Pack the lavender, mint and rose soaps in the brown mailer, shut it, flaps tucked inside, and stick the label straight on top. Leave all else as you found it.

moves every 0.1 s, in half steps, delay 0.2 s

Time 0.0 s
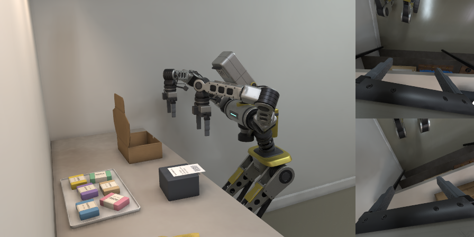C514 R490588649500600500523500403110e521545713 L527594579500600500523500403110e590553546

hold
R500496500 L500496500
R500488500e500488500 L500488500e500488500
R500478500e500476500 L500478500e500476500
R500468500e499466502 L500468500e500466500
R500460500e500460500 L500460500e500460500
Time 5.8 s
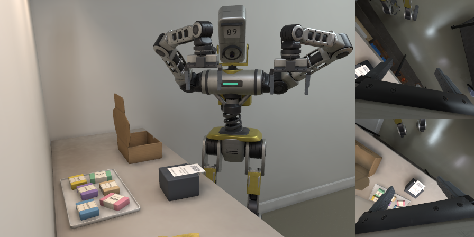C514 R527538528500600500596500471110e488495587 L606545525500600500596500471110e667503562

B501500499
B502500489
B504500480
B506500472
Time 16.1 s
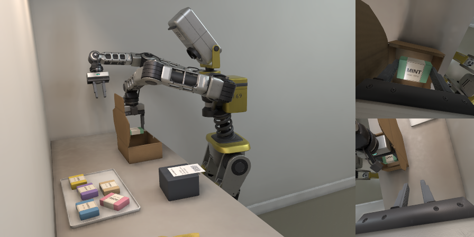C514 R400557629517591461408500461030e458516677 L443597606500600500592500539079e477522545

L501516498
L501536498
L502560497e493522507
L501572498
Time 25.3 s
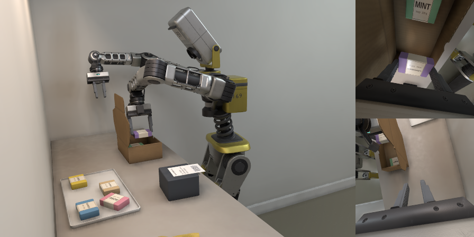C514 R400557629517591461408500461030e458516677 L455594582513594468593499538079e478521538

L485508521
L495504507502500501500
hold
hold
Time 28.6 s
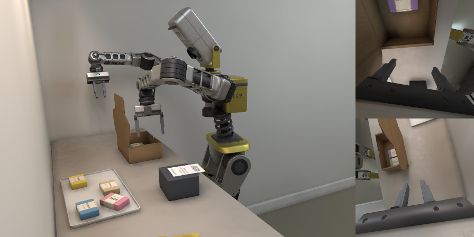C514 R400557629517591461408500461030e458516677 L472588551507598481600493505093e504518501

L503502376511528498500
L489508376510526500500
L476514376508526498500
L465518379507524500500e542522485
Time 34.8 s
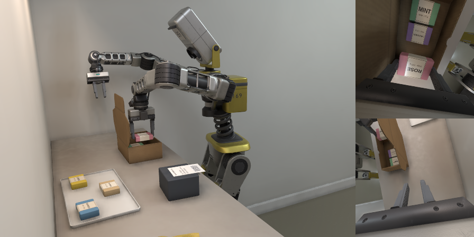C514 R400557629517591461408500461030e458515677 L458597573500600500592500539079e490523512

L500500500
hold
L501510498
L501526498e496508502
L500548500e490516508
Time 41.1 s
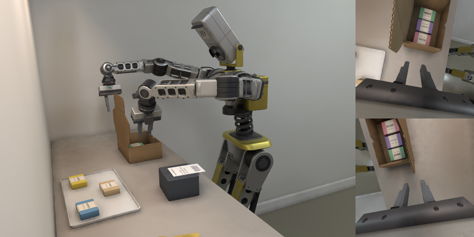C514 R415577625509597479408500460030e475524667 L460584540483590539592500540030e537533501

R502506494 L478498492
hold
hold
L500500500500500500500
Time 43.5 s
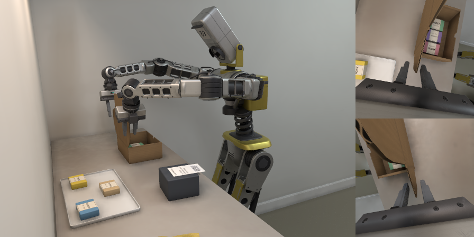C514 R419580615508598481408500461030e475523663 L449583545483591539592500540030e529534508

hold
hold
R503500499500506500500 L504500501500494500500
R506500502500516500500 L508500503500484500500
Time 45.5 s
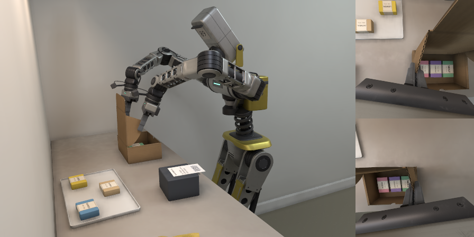C514 R435580610475596488456500590002e482509678 L457584561455588487474501596002e528513517

R517518504489508524500e502508533 L511512515494478520500
R514520507489502524500e501514534 L513516509492490522500
R514522507490500525500e497520532 L514518507491496523500
R514522507490500525500e493532532 L514520507489498524500
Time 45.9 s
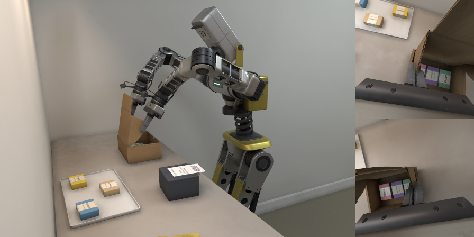C514 R439583610458589482463501593002e482509685 L459587564444579474458499591002e524511524

R512522508490502522500e492534526 L513520506489500524500
R509524508490500522500 L511520505487500525500
R510524507491500523500 L511522505487500525500
R510524507490502522500 L509522504486498527500
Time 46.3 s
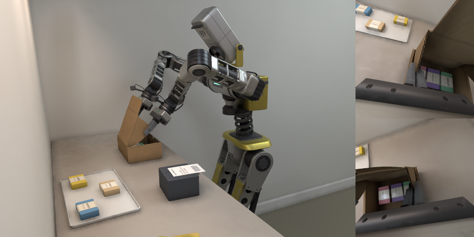C514 R442587611441577475463502593002e481515691 L462591566430564468458498591002e520514528

R508522506492502519500 L507520505489498524500
R505518506494500513500 L505514503491500520500
R505512503497500505500 L503508502494500513500
R502506501500502500500
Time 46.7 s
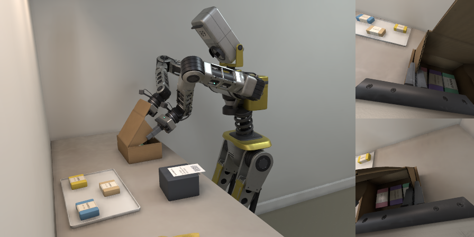C514 R444591612430565470462502593002e480522693 L464595567420548464458498591002e514520533

L498500499498500503500
hold
hold
hold
hold
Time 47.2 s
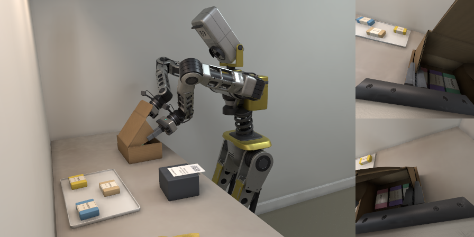C514 R444591612429563470463502593002e479523693 L464596567419547464458498591002e514521534

hold
L497500498
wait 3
R502504501501500498540
R502504501501500498540
R499500502499500497540
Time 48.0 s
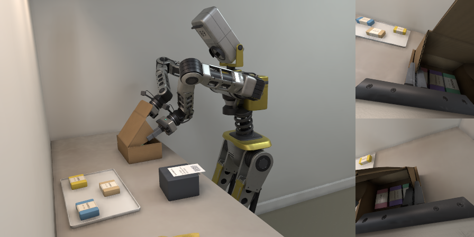C514 R444591612429563470463502593005e479523693 L464596566419547464458498591002e514521534

hold
hold
hold
R506498502e502492494
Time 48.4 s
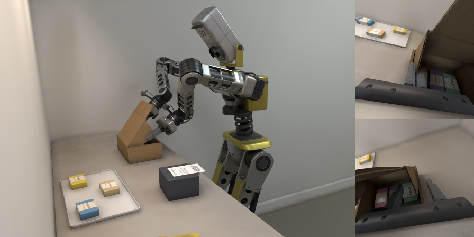C514 R444592613430564470463503593060e480523693 L464596566419546464458498591002e514521534

R517496507
R530488516506498499500e508496517
R537474528511492498500e517496539
R526458537522482496500e531472550
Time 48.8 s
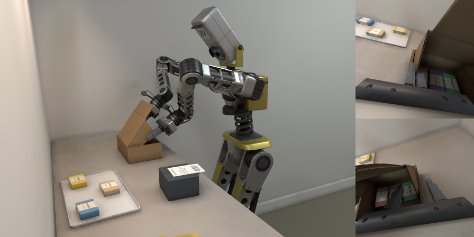C514 R447591614430565470463502593060e480522695 L464596566419546464458498591002e514521534

R505440542535472492500e543458554
R487428540542464488500e545458548
R472422534543460486500
R462422520542456485500
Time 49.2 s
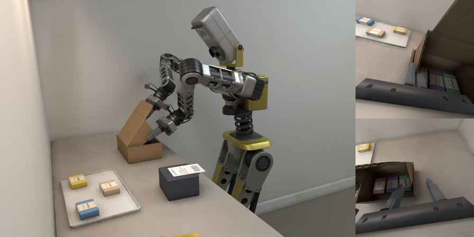C514 R451580622437573473448486585060e489515706 L464596566419546464458498591002e514521534

R459426503540454484500
R462438481539450483500
R470454460537448482500
R481470443535448481500
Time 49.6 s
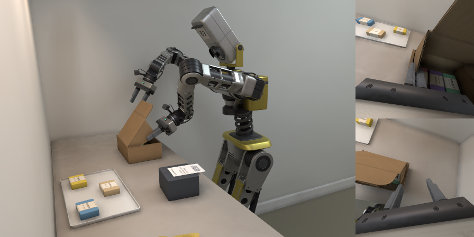C514 R442564625454586480423472557060e491507702 L464596566419546464458498591002e514521534

R496480429532446481500
R510490419528446480500
R520498414524446480500
R529504413520446478500
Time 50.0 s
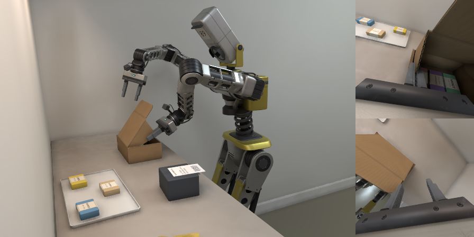C514 R439557612474596489404476514060e484505680 L464596566419546464458498591002e514521534

R536508413518446478500
R540514428514454480500
R538518451509466484500
R535522478504480491500
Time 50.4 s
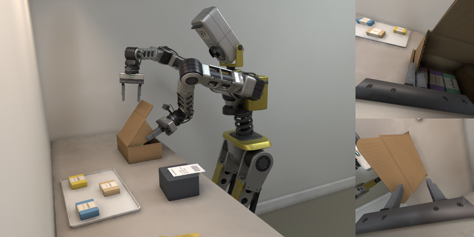C514 R446559593494600497404493473060e481510657 L464596566419546464458498591002e514521534

R531528497503492495500
R526532508501498496500e497500515
R522538510501500496500e494504515
R518544510503500495500
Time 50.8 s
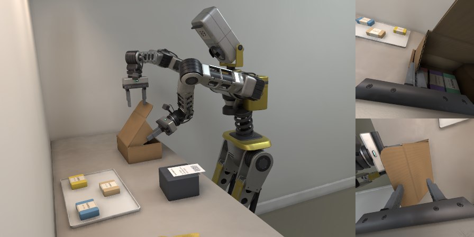C514 R454564589501600501408501460060e481511655 L464596566419546463458498591002e513522534

R511548505503500495500
R503550502502502494500
R494548498501502496500
R486546495502500497500
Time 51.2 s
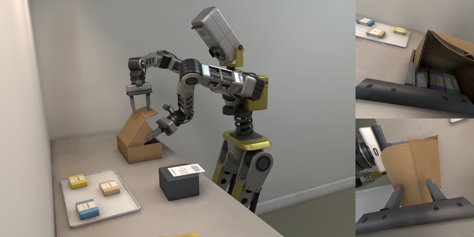C514 R457572590506600503409506460060e479515656 L464596566419545463458498591002e513522534

R478542492502500497500
R478534492502502497500
R482524495501502498500
R488518496 L501498503
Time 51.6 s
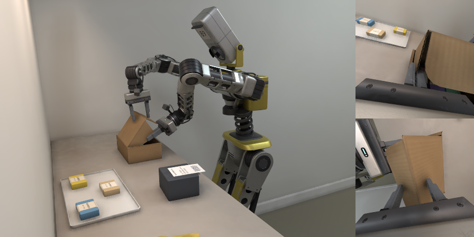C514 R455580589510599504409511460060e478521652 L464596566419546463458498591002e513521534

R494512498500500500500
R496508499
hold
hold
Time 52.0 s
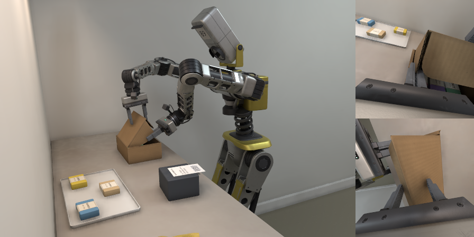C514 R453582589512599505409513461060e478522651 L464596566419546463457498590002e513522534

hold
R497506501499500502495 L499498502500500500540
L499498502500500500540
L502500501500500500528
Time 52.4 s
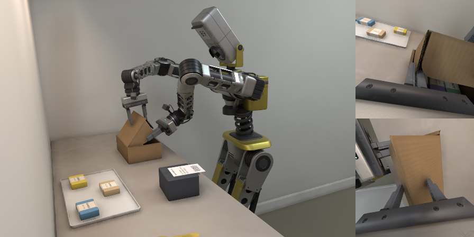C514 R453582588512599505409513460060e478522651 L464596566419546463457498590003e513521534

hold
L506500502
L514498505
L529494503503500499500e503490499
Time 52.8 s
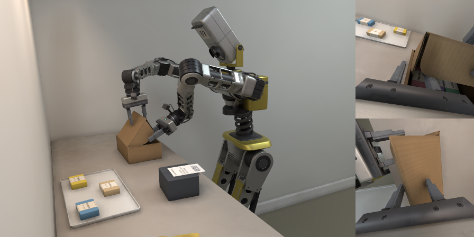C514 R453583588511599505409512460057e478522651 L464596567419546463457498590045e513521534

L547492496508500498500e512486486
L550492469518498495500e534482448
R499504502 L540496438533496491500e570482395
R501508503498502506500 L529502413545494487500e611484363
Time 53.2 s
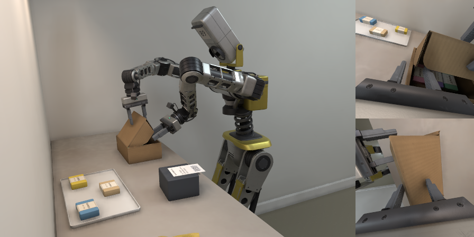C514 R453583588511599504409512460056e478522651 L472594566420548465458494590045e517519530

R503516507496502512500 L527506394549490485500e646494358
R505520511495502518500 L530504389549488485500e668506376
R508524513494500523500 L534500395547486489500e672518402
R508528513492500526500 L539498401543484491500e668538429
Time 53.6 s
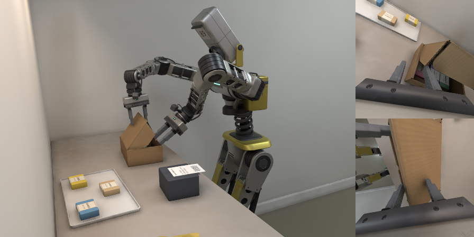C514 R454584588505600501408505460056e477520655 L477594548426565481453470583046e545517501

R506532516492500526500 L544496404538482494500e670570447
R505540518493500524500 L547492414536482498500e675604465
R508530510492500522500 L552490431533486498500e658622492
R506526509492500522500 L558490440530488502500e645632519
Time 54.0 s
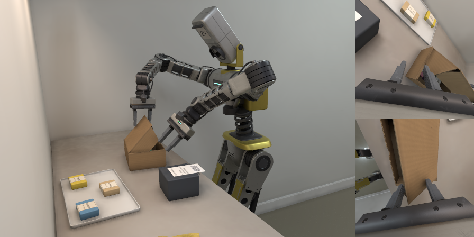C514 R457589590487599493409485462056e478517663 L486594529431572496443449565045e582532489

R504526508494500520500 L561490447530490506500e630612541
R504524508495500518500 L568490447532490507500e618582557
R503520507495500514500 L582492440536488511500e622566577
R501516506496500509500e503492499 L590494436543488515500e613566593
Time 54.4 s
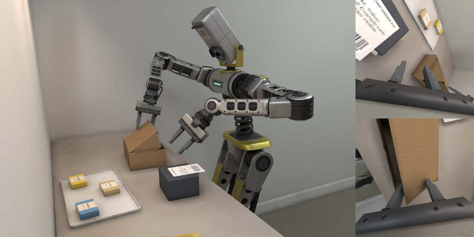C514 R458593590471595487413468463056e478514665 L499591516429570508440434546045e611555496

L590504433548488518500e588566595
L579512435552492524500e551568581
L559522436551496525500e516566555
L538526441546498525500e489556526
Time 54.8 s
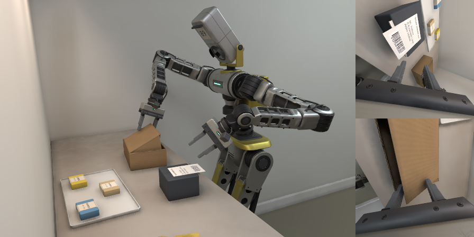C514 R459595591465592484415462464056e479513665 L518591502420556522446417515045e630570515

L521522456536500518500e481538506
L509514472522500510500
L502508487509500504500
hold
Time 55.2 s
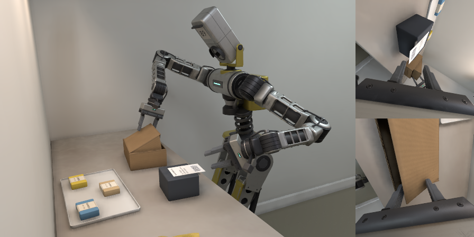C514 R459595591465592484415462464056e479513665 L526595490413534536460409487045e627579519

hold
R501508503501500498507
R504510505502500497500
R507514505505500493500
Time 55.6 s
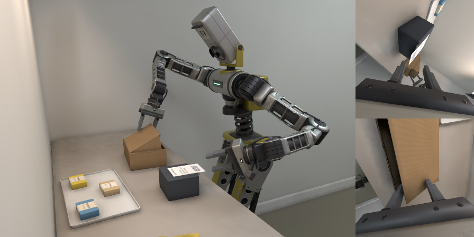C514 R459595591465592484415462464056e479513665 L526596489412532536461409485045e627579518

R507514505503500492497
R505510503502500494500
R502506504
hold
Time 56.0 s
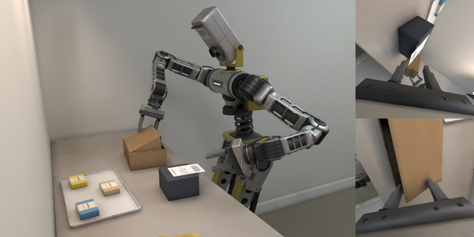C514 R460597591469594485414465463063e478514665 L526596489413532536461409485045e627579518

hold
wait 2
R507508505505500489513
R512510508508500478500
R512514508511500466500
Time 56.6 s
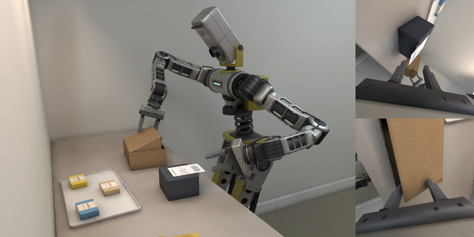C514 R460597591470594485414466463063e478515665 L526596489413532536461409485045e627579518

R513520506515502457500
R511522505515502457500
R507518505512500462500
R503508502507500476500
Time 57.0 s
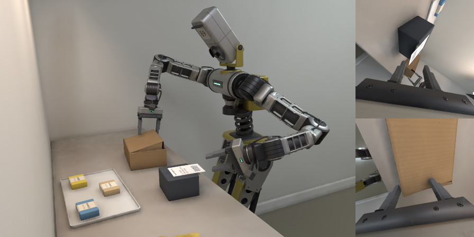C514 R463600593494600493408492462076e476522663 L526596489413532536461409485045e627579518

R502496501
R503472495
R504452488501500498500
R504452483
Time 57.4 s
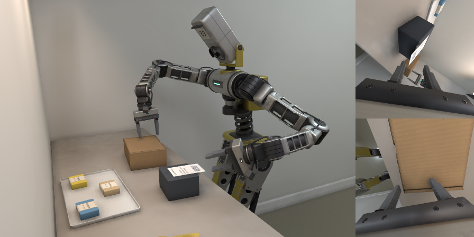C514 R464600593509600497408507461076e475524662 L526596489413532536461409485045e627579518

R504464483
R501480491
hold
R500500500
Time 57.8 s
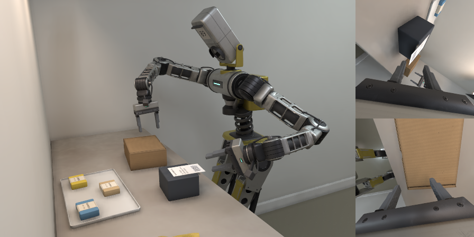C514 R465591589509600498408508462076e476521659 L526596489413532536461409485045e627579518

hold
L497500501
L493500500500502500500
L486502500500504500500
L477506501500506500500
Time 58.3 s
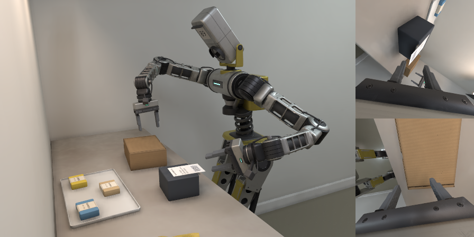C514 R465591589509600498408508462076e476521659 L525596489413532537460409486045e627579518

L471508504500506500500
L471508507
L474508509
L480508511
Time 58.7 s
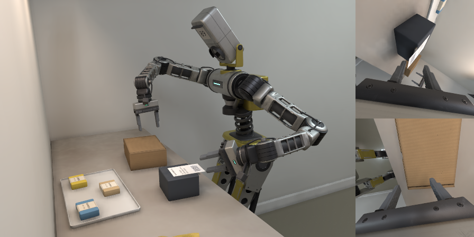C514 R465591589509600498408508462076e476521659 L520598490414532540460409487045e623578514

L485506507
L492502504
hold
hold
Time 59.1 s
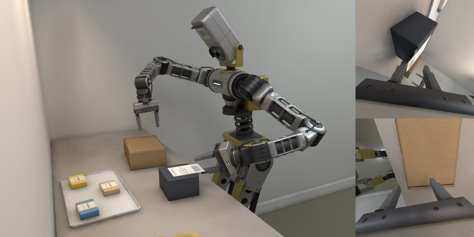C514 R465591589509600498408508462076e476521659 L516599492414532540460409487045e622579513

hold
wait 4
R500500500500500500465 L501502498500500500460
L501502498500500500460e498506503
L500500500500500500470e498506503
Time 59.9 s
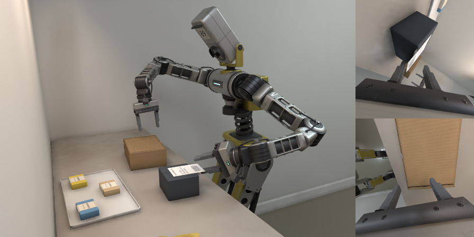C514 R465591589509600498408508462064e476521659 L516599492414532540460409487030e622579513

hold
R498498496500506500500 L500496500
R493494493502520501500 L500490500
R485490487503536502500 L500484500
